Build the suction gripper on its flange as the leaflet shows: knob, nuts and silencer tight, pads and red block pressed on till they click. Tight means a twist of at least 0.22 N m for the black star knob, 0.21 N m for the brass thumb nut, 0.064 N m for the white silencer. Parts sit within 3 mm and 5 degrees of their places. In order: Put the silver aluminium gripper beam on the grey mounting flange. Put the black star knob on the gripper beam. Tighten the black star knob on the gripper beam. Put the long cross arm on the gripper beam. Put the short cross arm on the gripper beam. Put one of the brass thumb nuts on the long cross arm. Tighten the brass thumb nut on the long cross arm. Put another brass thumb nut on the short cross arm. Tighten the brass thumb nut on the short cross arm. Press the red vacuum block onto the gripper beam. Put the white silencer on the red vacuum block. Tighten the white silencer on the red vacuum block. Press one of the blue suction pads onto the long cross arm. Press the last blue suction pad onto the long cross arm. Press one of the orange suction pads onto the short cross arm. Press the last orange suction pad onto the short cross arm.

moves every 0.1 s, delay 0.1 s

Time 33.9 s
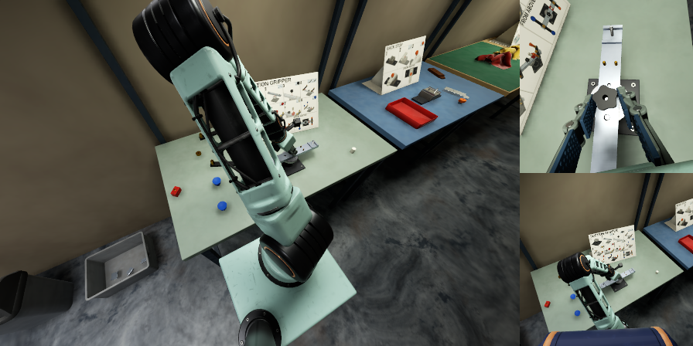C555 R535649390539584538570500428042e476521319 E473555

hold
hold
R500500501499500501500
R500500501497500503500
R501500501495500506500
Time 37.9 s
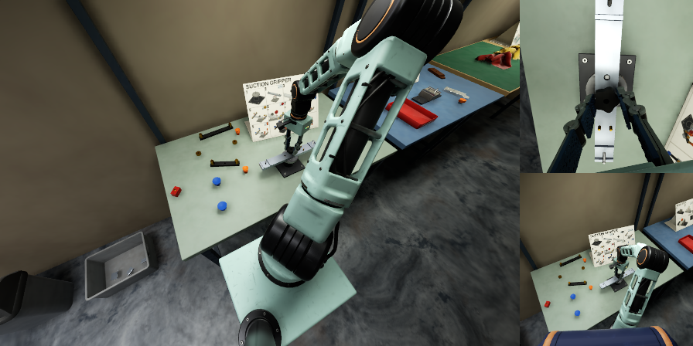C555 R537648391501600500430501572036e548520326 E473555

R500500499500512500500
R500500499500524500500
R500500499500539500500
R500500499500549500500
R500500499500552500500
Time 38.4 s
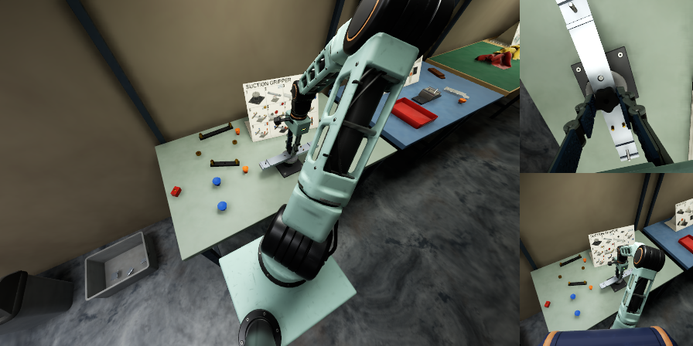C555 R537648391501600500470500595036e544519326 E473555

R500500499500553500500
R500500499500553500500
R500500499500552500500
R500500500500551500500
R500500500500552499500
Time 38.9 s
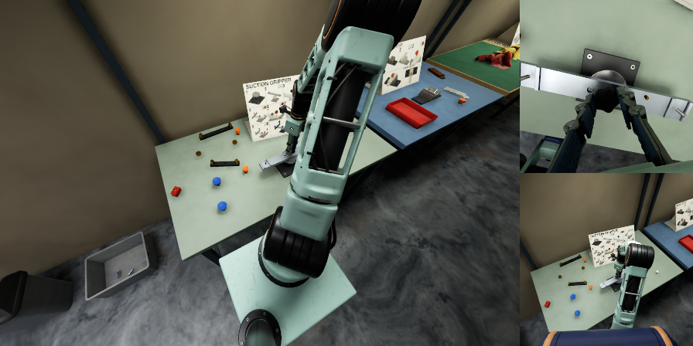C555 R537648391500600500564500577036e535517328 E473555

R500500500500553499500
R501500500500552500500
R501500500500551500500
R501500500500552499500
R500500500500553499500
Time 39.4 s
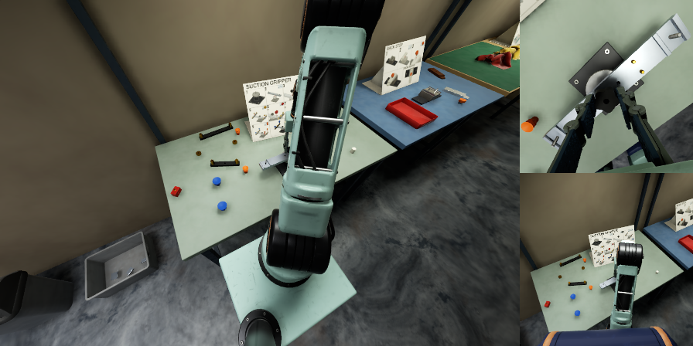C555 R537648391500600500599500488036e526517329 E473555

R501500500500553500500
R501500500500551500500
R501500500500552499500
R501500500500553500500
R501500500500552500500
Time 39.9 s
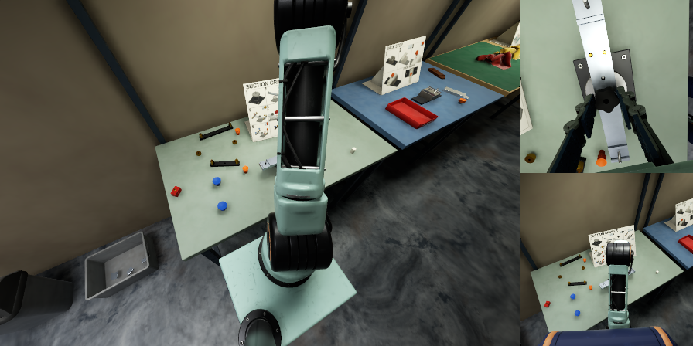C555 R537648391500600500543500410036e517518331 E473555

R501500500500552500500
R501500500500552500500e486503502
R501500499499551500500
R501500499499552500500
R501500499499552500500
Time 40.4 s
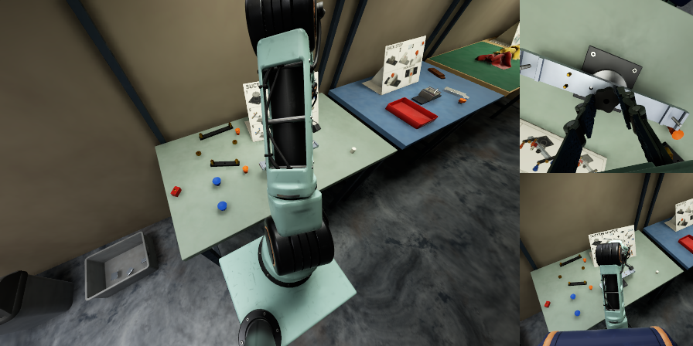C555 R537648391500600501447500415036e508519332 E473555

R501500499499551500500
R500500499499552500500
R500500500499546500500
R501500500500533500500
R501500500500519500500
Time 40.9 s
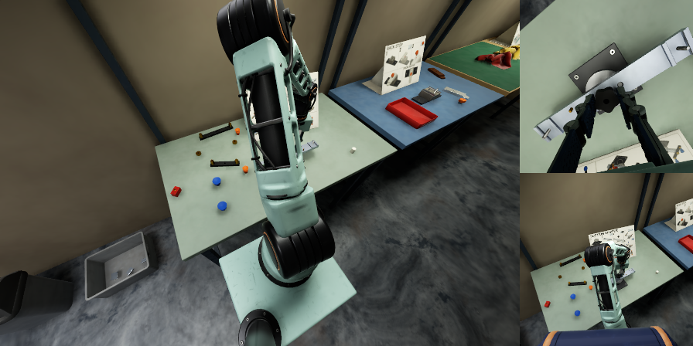C555 R536648392500600501400500491036e498523334 E473555

R501500500499509500500
hold
hold
R500500500500499500514
hold
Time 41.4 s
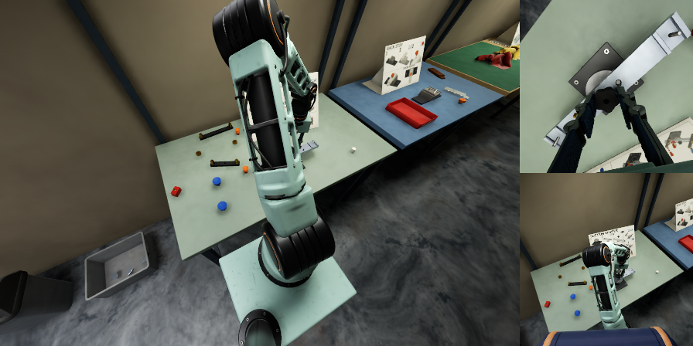C555 R536648392500600501400500503036e497524334 E473555

hold
R500499499
hold
R500500500500492500500
R500500500500482500500
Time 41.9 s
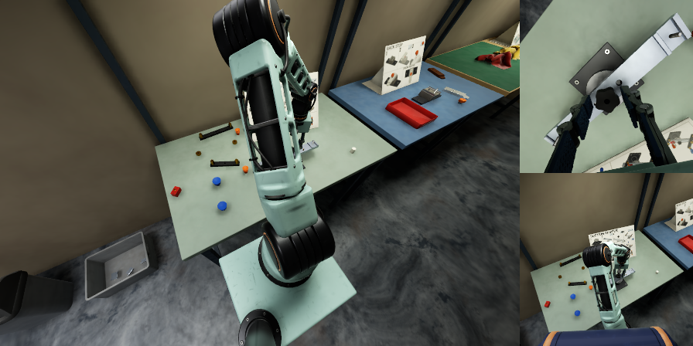C555 R536648391500600501400500501050e497524334 E473555

R500500500500468500500
R500500500499454500500
R500500500500448500500
R500500500500447500500
R500500499500446500500
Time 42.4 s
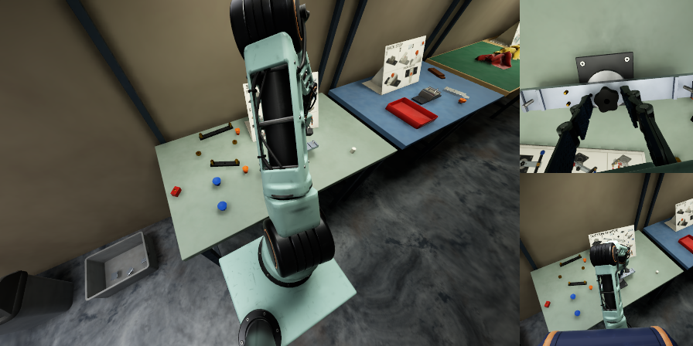C555 R537648391500600501427500432050e503521333 E473555

R500500501500446500500
R500500500500447500500
R500500500500448500500
R500500500499447500500
R500500500499446500500
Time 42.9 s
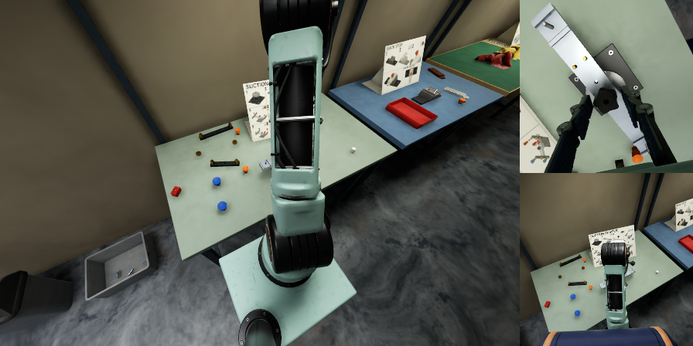C555 R537648391501600500520500402050e513518331 E473555

R500500500500447501500
R500500499500447501500
R500500500500448500500
R500500500500447500500
R500500500500447500500
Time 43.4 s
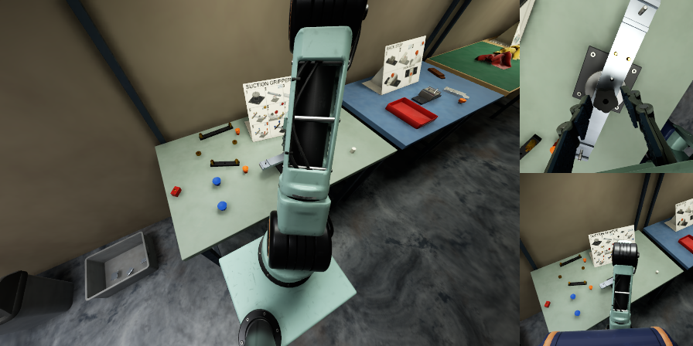C555 R537648391501600500594499467050e522517330 E473555

R500500500500448500500
R500500500500447500500
R500500500500446500500
R500500500499447500500
R500501500499449500500
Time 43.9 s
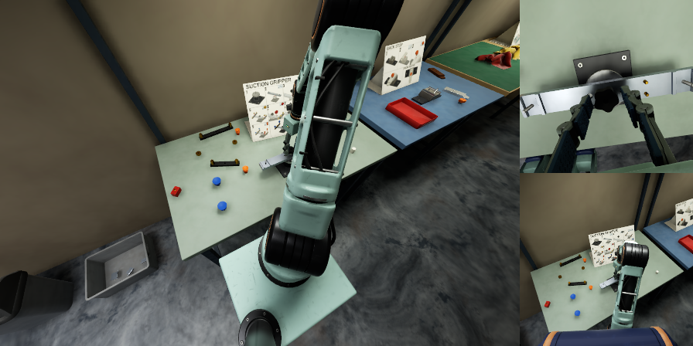C555 R537648391501600500578499562050e530517328 E473555

R500500500500459500500
R500500500500473500460
R499500500500486500460
R500500500500495500460
R500500500500500500462
